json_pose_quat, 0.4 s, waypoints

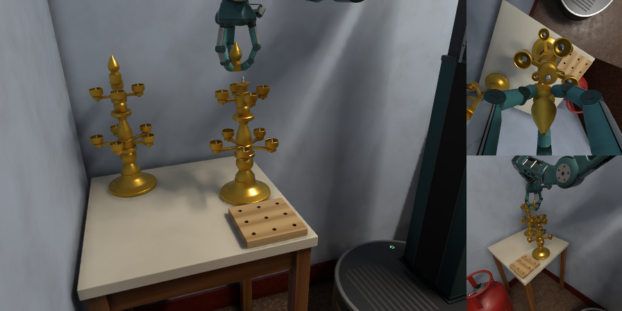R 627 -60 1092, 2 1 -100, 2 100 1, 24, tips 0 -20 151, 17 10 151, -18 10 151. Base. Camera 893 815 1252, -25 -88 -41, -96 29 -3
{"arm": {"position": [0.627, -0.060, 1.092], "rotation": [0.011, 0.008, 1.000, 0.003], "gripper": 0.024, "thumb": [0.000, -0.020, 0.151], "index": [0.017, 0.010, 0.151], "middle": [-0.018, 0.010, 0.151]}, "base": [0.000, 0.000, 0.000]}

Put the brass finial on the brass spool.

{"arm": {"position": [0.609, -0.061, 1.081], "rotation": [0.004, 0.012, 1.000, 0.000], "gripper": 0.009, "thumb": [0.000, 0.003, 0.139], "index": [-0.008, -0.009, 0.132], "middle": [0.008, -0.009, 0.131]}}
